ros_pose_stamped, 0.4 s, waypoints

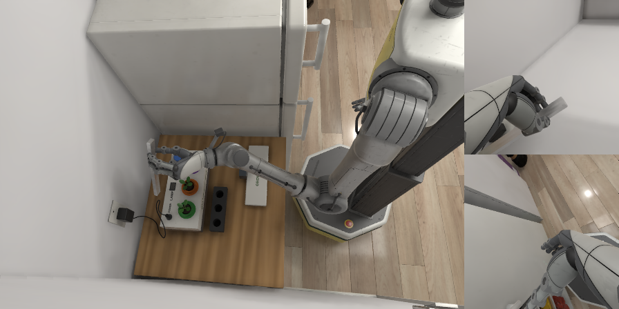R 118 -189 803, 81 51 -29, 7 -58 -81, 104, tips 9 -10 133, 25 112 135, 7 113 135, -11 113 131. L 632 462 1238, 99 7 10, 10 -93 -37, 16, tips 16 -35 134, 26 -67 135, 7 -67 135, -11 -47 60. Base. Camera 182 645 2046, 27 -30 -92, -90 -41 -13
right_pose: {position: {x: 0.1183, y: -0.1890, z: 0.8030}, orientation: {x: -0.782, y: 0.180, z: -0.422, w: 0.422}}
right_gripper: {position: 0.1037}
right_thumb: {thumb_x: 0.0088, thumb_y: -0.0100, thumb_z: 0.1331}
right_index: {index_x: 0.0249, index_y: 0.1123, index_z: 0.1349}
right_middle: {middle_x: 0.0065, middle_y: 0.1127, middle_z: 0.1353}
right_ring: {ring_x: -0.0114, ring_y: 0.1131, ring_z: 0.1313}
left_pose: {position: {x: 0.6323, y: 0.4619, z: 1.2380}, orientation: {x: -0.663, y: 0.103, z: -0.723, w: 0.163}}
left_gripper: {position: 0.0157}
left_thumb: {thumb_x: 0.0160, thumb_y: -0.0350, thumb_z: 0.1336}
left_index: {index_x: 0.0261, index_y: -0.0668, index_z: 0.1352}
left_middle: {middle_x: 0.0071, middle_y: -0.0671, middle_z: 0.1349}
left_ring: {ring_x: -0.0109, ring_y: -0.0468, ring_z: 0.0604}
base: {forward: 0.0000, left: 0.0000, turn_left: 0.000}

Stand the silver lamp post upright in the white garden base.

right_pose: {position: {x: 0.1183, y: -0.1887, z: 0.8030}, orientation: {x: -0.782, y: 0.180, z: -0.422, w: 0.422}}
right_thumb: {thumb_x: 0.0088, thumb_y: -0.0099, thumb_z: 0.1331}
right_index: {index_x: 0.0249, index_y: 0.1122, index_z: 0.1349}
right_middle: {middle_x: 0.0065, middle_y: 0.1127, middle_z: 0.1354}
right_ring: {ring_x: -0.0114, ring_y: 0.1131, ring_z: 0.1314}
left_pose: {position: {x: 0.6390, y: 0.4845, z: 1.2131}, orientation: {x: -0.695, y: -0.064, z: -0.699, w: 0.156}}
left_gripper: {position: 0.0008}
left_thumb: {thumb_x: 0.0197, thumb_y: -0.0681, thumb_z: 0.1186}
left_index: {index_x: 0.0225, index_y: -0.0496, index_z: 0.1290}
left_middle: {middle_x: 0.0059, middle_y: -0.0502, middle_z: 0.1269}
left_ring: {ring_x: -0.0108, ring_y: -0.0463, ring_z: 0.0603}
